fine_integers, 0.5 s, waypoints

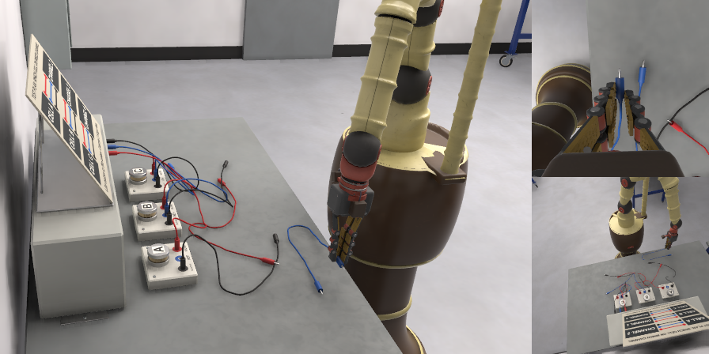R 344 337 907, 6 1 -100, 100 5 6, 11. Base. Camera 922 1387 1736, -30 -83 -48, -95 30 8
34404,33705,90670,21321,22526,741,1141,0,0,0

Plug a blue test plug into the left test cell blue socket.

36012,32152,100670,15207,22815,-52,36,11,75,-2
